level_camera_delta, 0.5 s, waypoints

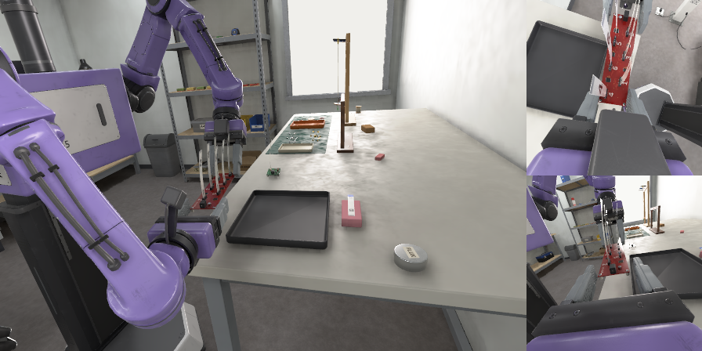R -134 241 475, 13 0 99, 99 0 -13, 66. L -114 230 631, -8 80 -60, -99 0 13, 49. Camera 330, -3 37 93, 100 9 0

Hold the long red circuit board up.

R507500554 L500500500500500500490
